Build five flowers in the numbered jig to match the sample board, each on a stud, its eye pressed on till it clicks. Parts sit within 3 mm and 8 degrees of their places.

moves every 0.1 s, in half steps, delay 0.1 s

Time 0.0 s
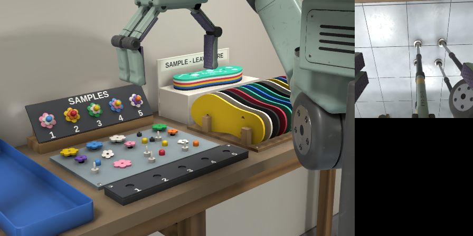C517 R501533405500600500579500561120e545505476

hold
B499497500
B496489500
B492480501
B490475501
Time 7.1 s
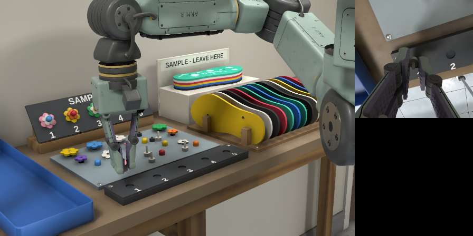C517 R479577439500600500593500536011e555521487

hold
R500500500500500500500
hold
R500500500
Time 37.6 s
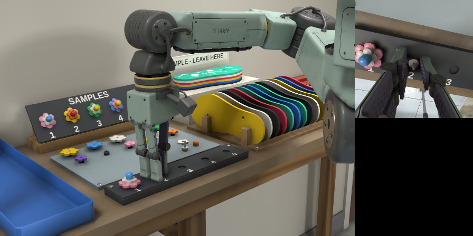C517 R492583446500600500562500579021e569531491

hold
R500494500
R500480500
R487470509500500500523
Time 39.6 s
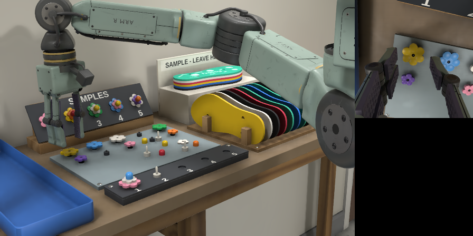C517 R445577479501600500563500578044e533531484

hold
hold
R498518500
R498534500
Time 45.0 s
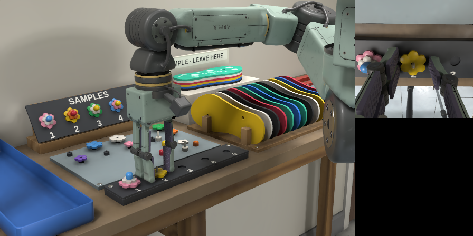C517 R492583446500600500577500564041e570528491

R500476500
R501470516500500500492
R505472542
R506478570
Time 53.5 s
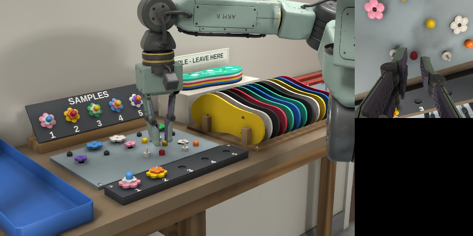C517 R493579478500600500594500534018e582528489

R502536500
R500522500
R500510500
hold
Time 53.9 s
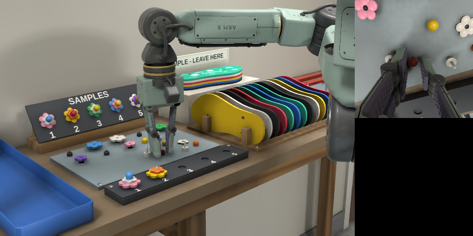C517 R493585477500600500594500534018e583530490

hold
R500500500500500500490
hold
hold
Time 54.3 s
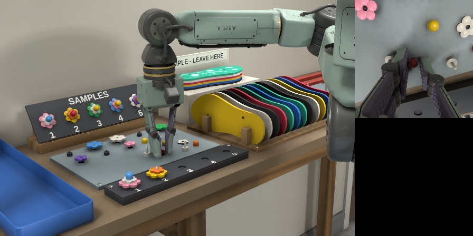C517 R493585477500600500594500534013e583531490

hold
hold
R500500500500500500496
R500498500
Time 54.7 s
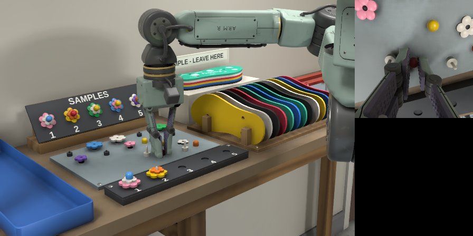C517 R493585477500600500594500534011e583531490

R500486500
R500470496
R499458478
R497454456
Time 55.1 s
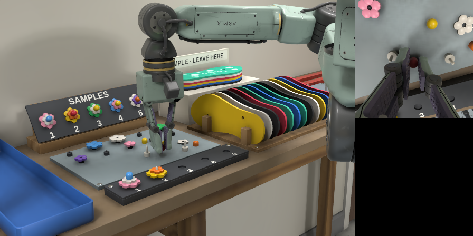C517 R493581477500600500594500534011e583529490

R495462428
R494474408
R496488402
R496498406e466476494
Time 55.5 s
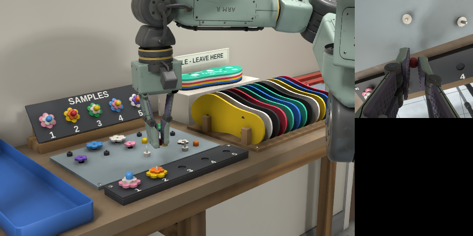C517 R492574461500600501594500534011e579524488

R495504426e474480496
R497506446
R498504472
hold
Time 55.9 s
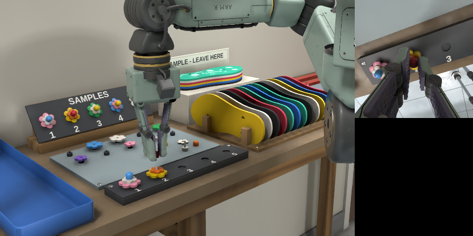C517 R492575447500600500594500534011e573519487

hold
R500500500
R500502498
R502508496
R504512494
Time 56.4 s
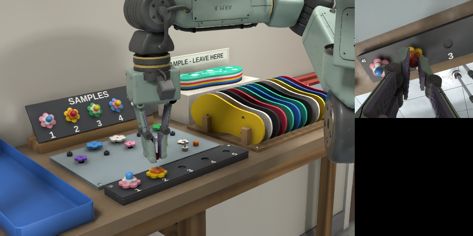C517 R492575447500600500594500534011e572519487

R502514494
R500514498
R500514500
R500512500
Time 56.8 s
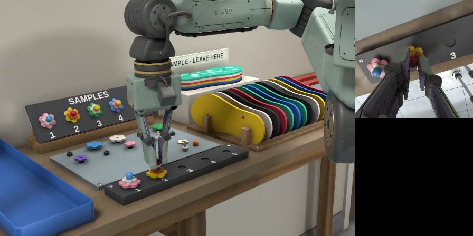C517 R492578446500600500594500534011e572520488

R500512500
R500512500
R500512500
hold
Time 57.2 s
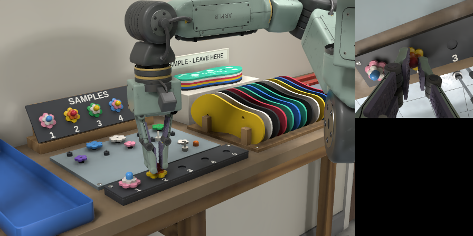C517 R492580446500600500594500534011e572521488

hold
R500502500
R500496500
R500496500
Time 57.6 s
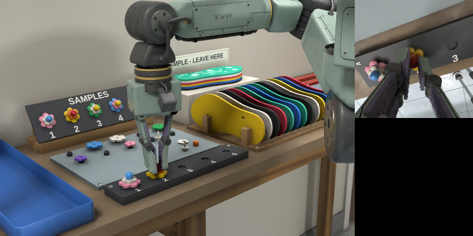C517 R492580446500600500594500534010e572521488

hold
R500498500
hold
hold
R500502500
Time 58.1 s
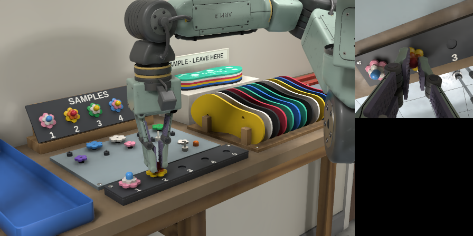C517 R492579446500600500594500534010e572521488

R500504500500500500510
hold
hold
hold
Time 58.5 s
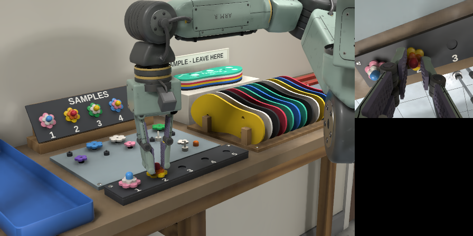C517 R492580446500600500594500534021e572521488

R500498500
R500486500
R500474504
R494474528500496500500
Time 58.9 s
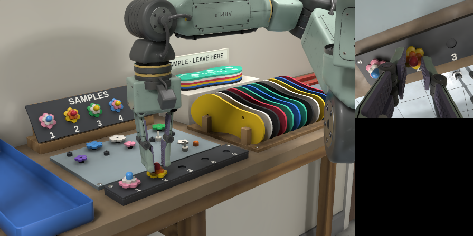C517 R492578446500600500594500534021e572521488

R488484557500492500503
R483494579500490500500
R480500591500488500500
R480506593502488500500
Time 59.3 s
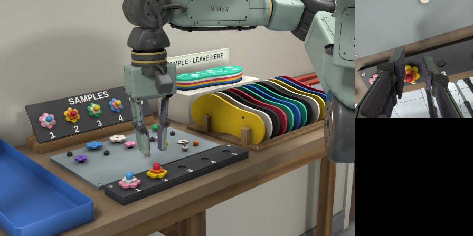C517 R489575458500600500592500539024e574522488

R482512587502488500500
R486516567502492500500
R489518547502494500500
R494512524502496500500
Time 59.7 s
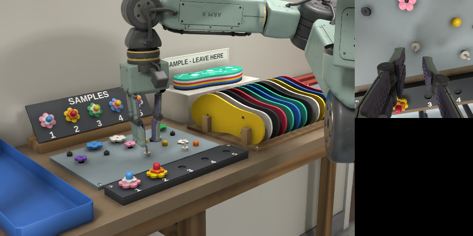C517 R486577474500600499589500546024e574527490

hold
hold
hold
hold
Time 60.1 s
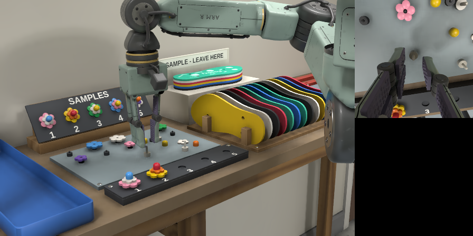C517 R485578476500600500588500547024e574528490

R500518500
R500534500
R500534500
R500522500
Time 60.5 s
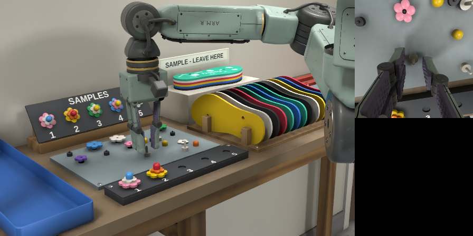C517 R486583476500600500588500547024e574529491

R500510500
hold
hold
R500500500500500500485
hold
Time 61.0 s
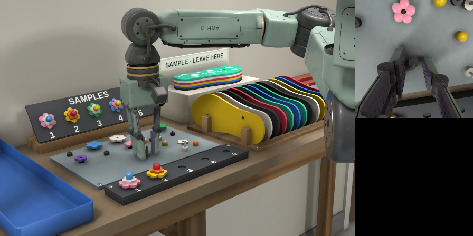C517 R485585476500600500588500547024e574531491

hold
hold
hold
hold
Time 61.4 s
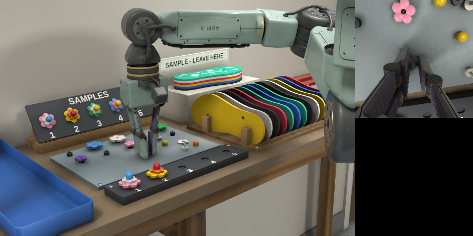C517 R485585476500600500588500547012e574531491

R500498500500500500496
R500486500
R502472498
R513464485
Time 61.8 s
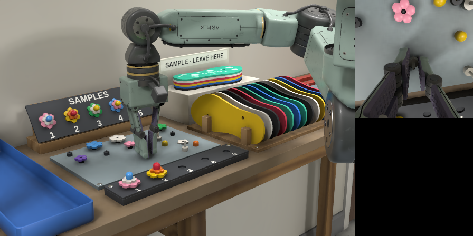C517 R485584476500600500588500547011e574530491

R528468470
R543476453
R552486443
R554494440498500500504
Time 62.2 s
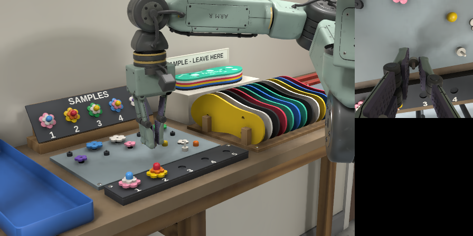C517 R491577470500600501588500547013e578527490

R551502445
R541506453e530494492
R532508464
R517506483
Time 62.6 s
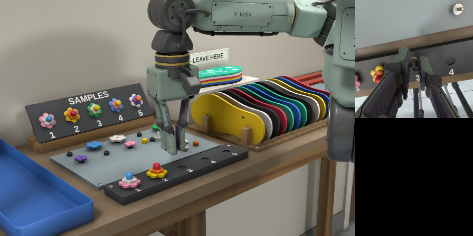C517 R501577459499600500588501547011e586526488

hold
R500500500
hold
R500502498
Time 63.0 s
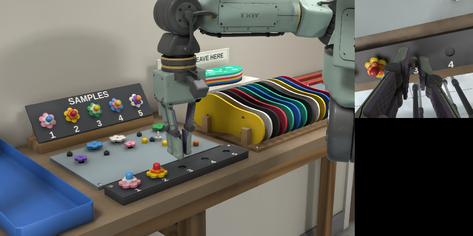C517 R503578457500600500588500547011e588526488

R502512494
R503524492
R504526494
R502522498
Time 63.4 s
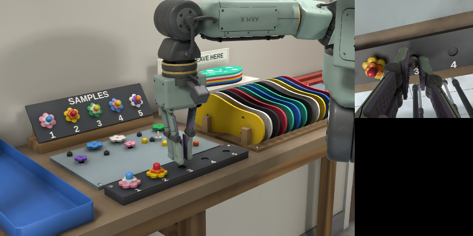C517 R503581456500600500588500547011e588526488

R500514498
R500508500
R500504500
hold
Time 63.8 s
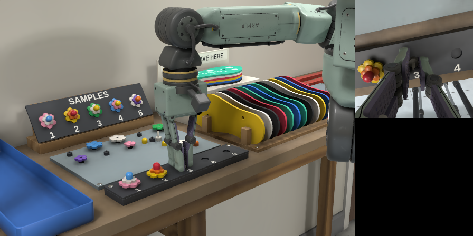C517 R503583455500600500588500547011e588528488

hold
R500500500500500500510
R500500500500500500509
hold
hold
